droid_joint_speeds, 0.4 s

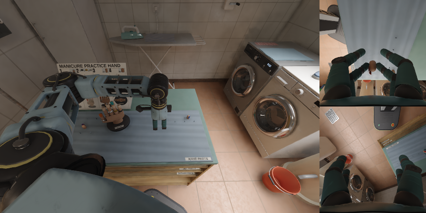R joints 0 133 35 114 -37 96 131, 333 -241 456, 0 0 -100, 0 100 0, 112, tips 19 -66 131, 19 66 131, -19 66 131, -19 -66 131. L joints 72 58 -78 125 -101 92 97, 387 183 164, 2 -1 -100, 86 50 1, 32, tips 19 24 131, 19 -24 131, -19 -15 129, -19 15 130. Torso joints 754. Base. Head 29 49. Camera 122 37 632, 58 31 -75, 48 -88 0

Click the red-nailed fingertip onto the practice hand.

[0.00, 0.00, 0.00, 0.00, 0.00, 0.00, 0.00, 0.00, 0.000, 0.000, 0.000, 0.000, 0.000, 0.000, 0.000, 0.000, 0.000, 0.000, 0.000, 0.000, 0.05, 0.89, 0.25, 0.10, 0.35, 0.01, -0.75, 0.71, 0.000, 0.000, 0.000, 0.000, 0.000, 0.000, 0.000, 0.000, 0.000, 0.000, 0.000, 0.000, 0.000, 0.000, 0.000, 0.000, 0.00, 0.00]
